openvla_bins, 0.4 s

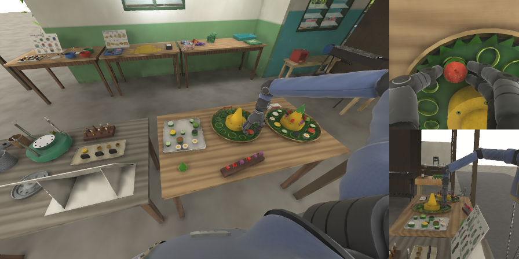R 425 13 1003, 0 70 71, -99 11 -10, 48, tips 0 -35 177, 15 35 178, -15 35 178. Base. Camera 1548, 0 -69 -72

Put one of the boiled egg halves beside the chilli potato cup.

128 125 125 128 128 128 91 128 127 128 128 128 128 128 129 128 128 128 128
